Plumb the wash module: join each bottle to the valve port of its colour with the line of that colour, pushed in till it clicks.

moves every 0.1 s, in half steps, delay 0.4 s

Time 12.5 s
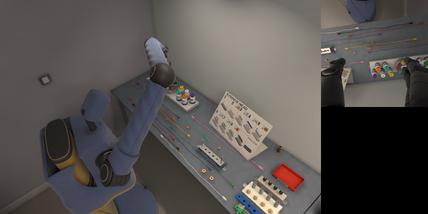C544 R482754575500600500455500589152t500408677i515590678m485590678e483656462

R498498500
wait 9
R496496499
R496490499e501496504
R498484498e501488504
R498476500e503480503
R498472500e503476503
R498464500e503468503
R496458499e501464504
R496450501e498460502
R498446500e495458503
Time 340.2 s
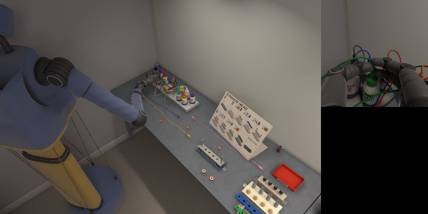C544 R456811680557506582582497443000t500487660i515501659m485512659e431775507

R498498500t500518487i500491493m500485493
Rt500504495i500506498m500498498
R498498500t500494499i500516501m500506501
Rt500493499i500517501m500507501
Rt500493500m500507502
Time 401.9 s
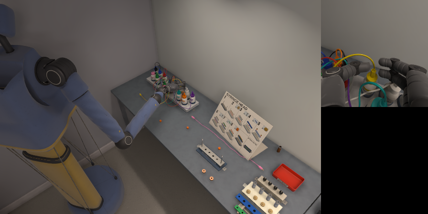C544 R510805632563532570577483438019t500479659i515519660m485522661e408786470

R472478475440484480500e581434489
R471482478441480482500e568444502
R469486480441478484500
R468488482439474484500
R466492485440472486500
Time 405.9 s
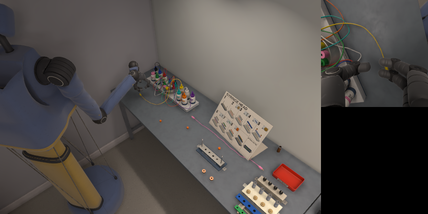C544 R421825641513599501408513463019t500479659i515520660m485521660e342800546

R493526506497504507500
R498510500499506504500
R498500498
hold
hold
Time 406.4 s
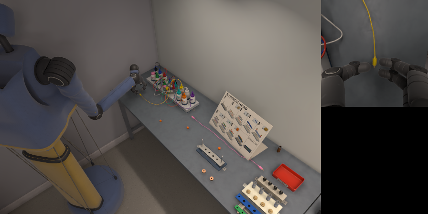C544 R414837648501600501412501452019t500479659i515520660m485521660e339798552

hold
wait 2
R500498498
hold
hold
R498496498
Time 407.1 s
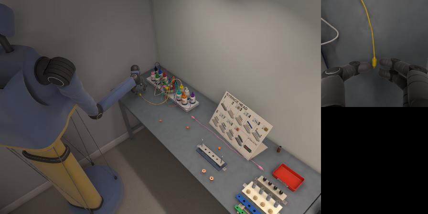C544 R414838648500600500411500454019t500479659i515520660m485521660e338798552

hold
R497498497
R500512492500498498500
R503528487500496498500
R503538487
R500536492
R497526497500500500500
R498514498
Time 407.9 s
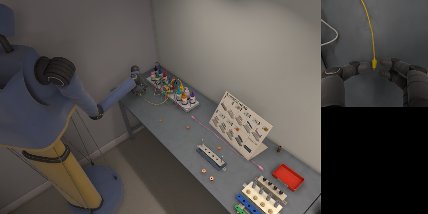C544 R415842647500600500412500452019t500479659i515520660m485521660e340799550

R498506498
R498500498
hold
Rt500504500i500496500m500496500
Rt500505500i500495500m500495500
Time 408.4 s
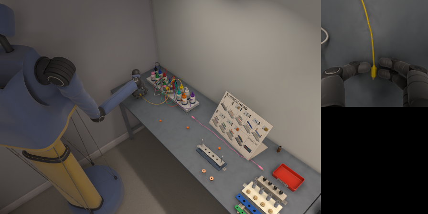C544 R415849646500600500412500452019t500479659i515520660m485521660e343800546

Ri500495500m500495500
Rt500503500i500495500m500495500
Rt500503500i500495500m500495500
Rt500503500i500495500m500495500
Rt500499500i500495500m500500499
Ri500495500m500501499
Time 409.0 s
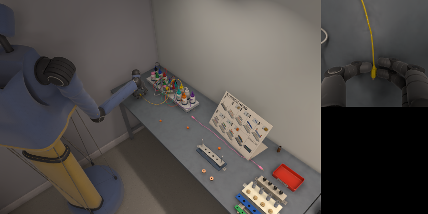C544 R415849646500600500412500452009t500483659i515515660m485516660e343800546

Rt500508495i500495497m500493496
Rt500507497i500498498m500494498
Rt500507497i500499498m500494498
Rt500507496i500498498m500493498
Rt500507496
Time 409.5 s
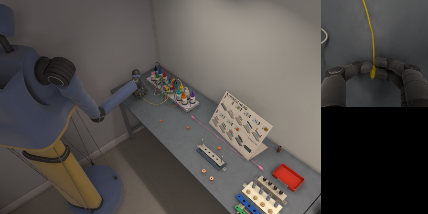C544 R415849646500600500412500452004t500484659i515508660m485513660e343800546

Rt500508495i500497498m500492497
Ri500496498
Rt500509495m500491497
Ri500496498
Rt500510494i500496498
Rt500511493m500490496
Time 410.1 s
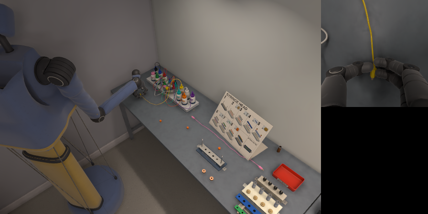C544 R415849646500600500412500452001t500486659i515507658m485512659e343800546

hold
hold
hold
hold
hold
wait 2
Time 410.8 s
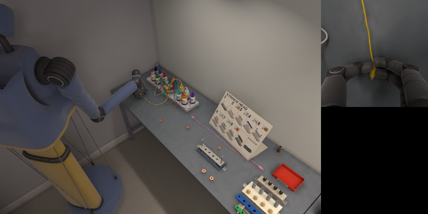C544 R415849646500600500412500452000t500486659i515505658m485512660e343800546

R500480498500504498500
R505460497502512498500
R513446495507526494500t500511493i500496498m500489496
R519442494510538492500
R525444491512544491500t500513492i500495497m500489495
R525450493515548493500t500515490i500493496m500487494
R527454494515550493500t500517488i500492495m500485492
R527460492515550493500t500519487i500491495m500484492
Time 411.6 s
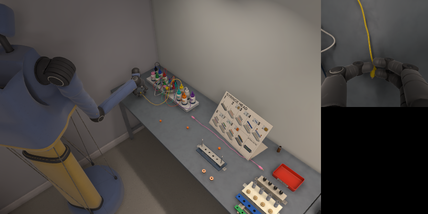C544 R417840645503600503406504465000t500486660i515505658m485512660e342801545

R525462493517548494500i500491495m500483492
R527462492520548496500t500519486i500491494m500483491
R525464493522548497500t500520486i500490494m500482491
R525468493522548497500t500521485m500481490
R523470493522546497500i500489493
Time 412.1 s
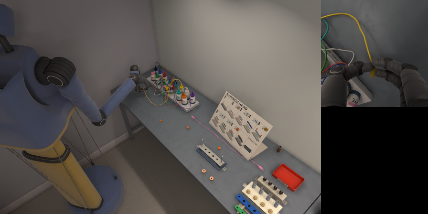C544 R425828644514598513401513511000t500487660i515503658m485512660e349803535

R525470493524546499500t500522484m500480490
R525470493525546501500
R525470493525546501500t500523483i500488492m500479489
R523472495527544502500
R525474493529544502500t500524481i500487491m500478488
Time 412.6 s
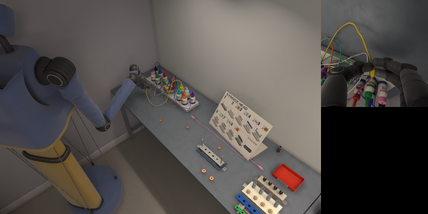C544 R433819642526594524420507560000t500487661i515503658m485512661e360805522

R523474493529542504500
R525474493529542504500
R523476495530542506500
R523474495532542507500
R522476495532540507500
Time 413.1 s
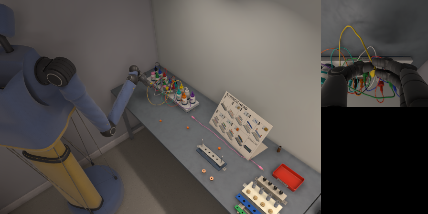C544 R441812641536587534452487587000t500487661i515503658m485512661e373804508

R522476495534540507500
R523478495535538509500
R523480495535536509500
R522480495537536510500
R522482495537536510500e498498482
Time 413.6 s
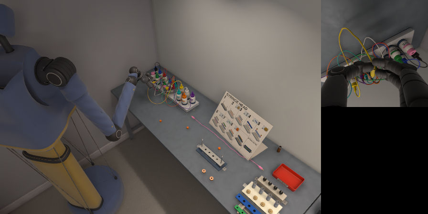C544 R448806641545579542490458590000t500487661i515503658m485512661e387800495

R520482496537536510500e488504490
R523482495537534510500e462514502
R520484498539532512500e428524516
R520484498540532514500e415524522
R520486496540530514500e408522528
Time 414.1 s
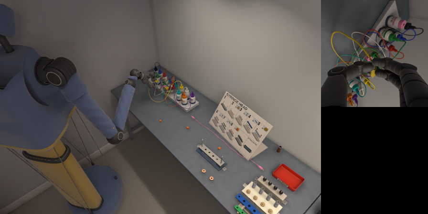C544 R455801640553568550524431568000t500487661i515503658m485512661e387799490

R520486498542528513500e408520530
R520488498542528515500
R520490498543528517500
R520490498544526515500
R520490498544524515500
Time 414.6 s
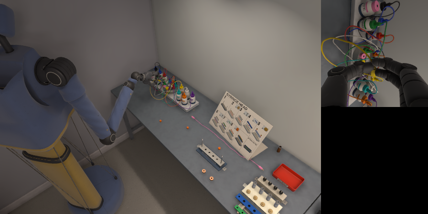C544 R461798640559558556547419533000t500487661i515503658m485512661e364805496

R518492498545520517500
R516494501545520519500
R518498500545518519500
R518500500547518519500
R518502500547516519500
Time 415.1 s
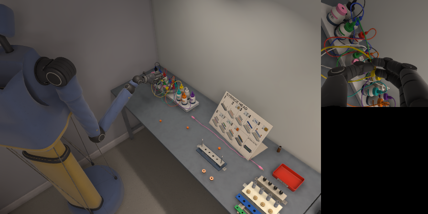C544 R468796640566544562563424487000t500487661i515503658m485512661e345807505

R516506501545514519500
R516510501545514519500
R515518501545512519500
R513526503543510517500
R511536504538506516500
